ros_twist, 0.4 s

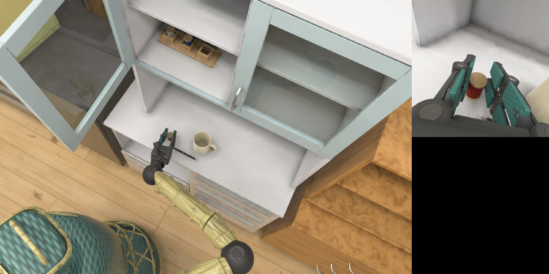R 493 447 57, 51 79 -34, 84 -54 0, 28. Camera 414 -135 1490, 15 34 -93, 95 -30 5

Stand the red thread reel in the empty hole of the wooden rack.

twist: {linear: {x: -0.045, y: -0.058, z: 0.150}, angular: {x: 0.00, y: 0.00, z: -0.03}}
gripper: {position: 0.000}
